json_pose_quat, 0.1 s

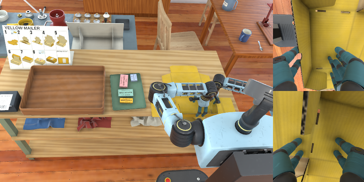R 475 -101 16, 1 0 -100, -19 98 0, 80, tips 19 -48 131, 19 49 131, -19 48 131, -19 -49 131. L 394 -3 77, 11 0 -99, 99 -1 11, 83, tips 19 47 131, 19 -52 130, -19 -52 130, -19 47 131. Base. Camera -372 525 1275, 60 -10 -79, -7 -99 7
{"right": {"position": [0.475, -0.101, 0.016], "rotation": [0.003, -0.096, 0.995, 0.000], "gripper": 0.080, "thumb": [0.019, -0.048, 0.131], "index": [0.019, 0.049, 0.131], "middle": [-0.019, 0.048, 0.131], "ring": [-0.019, -0.049, 0.131]}, "left": {"position": [0.394, -0.003, 0.077], "rotation": [0.039, 0.709, 0.704, 0.037], "gripper": 0.083, "thumb": [0.019, 0.047, 0.131], "index": [0.019, -0.052, 0.130], "middle": [-0.019, -0.052, 0.130], "ring": [-0.019, 0.047, 0.131]}, "base": [0.000, 0.000, 0.000]}

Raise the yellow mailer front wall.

{"right": {"position": [0.475, -0.102, 0.006], "rotation": [-0.001, -0.098, 0.995, 0.000], "gripper": 0.077, "thumb": [0.018, -0.048, 0.131], "index": [0.019, 0.045, 0.131], "middle": [-0.019, 0.049, 0.131], "ring": [-0.019, -0.047, 0.132]}, "left": {"position": [0.405, -0.004, 0.069], "rotation": [0.018, 0.709, 0.705, 0.018], "gripper": 0.079, "thumb": [0.019, 0.048, 0.131], "index": [0.019, -0.046, 0.131], "middle": [-0.019, -0.047, 0.132], "ring": [-0.019, 0.048, 0.131]}}
